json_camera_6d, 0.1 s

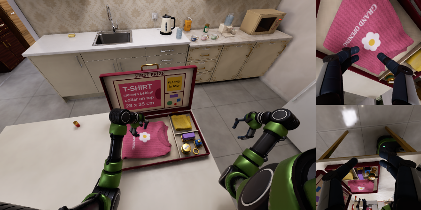R 479 160 739, -25 67 70, 17 74 -65, 50, tips 0 -34 146, 12 33 147, -12 34 147. L -104 158 762, 6 64 77, 76 -53 38, 42, tips 0 30 145, 12 -29 147, -12 -29 147. Base. Head -6 49. Camera 819, 0 -66 -75
{"right": {"position": [0.479, 0.160, 0.739], "rotation": [0.952, 0.046, 0.303, 0.170, 0.742, -0.648], "gripper": 0.050, "thumb": [0.000, -0.034, 0.146], "index": [0.012, 0.033, 0.147], "middle": [-0.012, 0.034, 0.147]}, "left": {"position": [-0.104, 0.158, 0.762], "rotation": [-0.648, -0.559, 0.518, 0.759, -0.528, 0.380], "gripper": 0.042, "thumb": [0.000, 0.030, 0.145], "index": [0.012, -0.029, 0.147], "middle": [-0.012, -0.029, 0.147]}, "base": [0.000, 0.000, 0.000], "head": [-0.099, 0.851]}

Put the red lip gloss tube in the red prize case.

{"right": {"position": [0.479, 0.160, 0.739], "rotation": [0.952, 0.046, 0.303, 0.170, 0.742, -0.648], "gripper": 0.050, "thumb": [0.000, -0.034, 0.146], "index": [0.012, 0.033, 0.147], "middle": [-0.012, 0.034, 0.147]}, "left": {"position": [-0.174, 0.151, 0.768], "rotation": [-0.754, -0.484, 0.444, 0.656, -0.594, 0.465], "gripper": 0.042, "thumb": [0.000, 0.030, 0.145], "index": [0.012, -0.028, 0.147], "middle": [-0.012, -0.029, 0.147]}, "base": [0.000, 0.000, 0.000], "head": [-0.098, 0.851]}
